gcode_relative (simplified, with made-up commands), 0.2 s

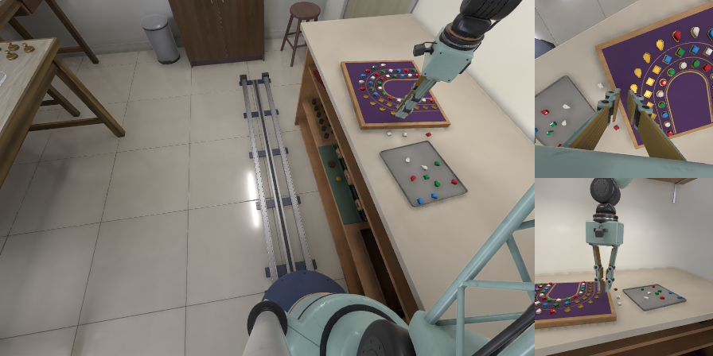R 782 100 73, 2 1 -100, 100 8 2, 19. Base. Camera 36 242 625, 41 23 -88, 50 -87 0

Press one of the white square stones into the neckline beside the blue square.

G91 G1 X-21.4 Y-25.3 Z-8.2 A-0.1 B-0.1 C4.3 S18.5
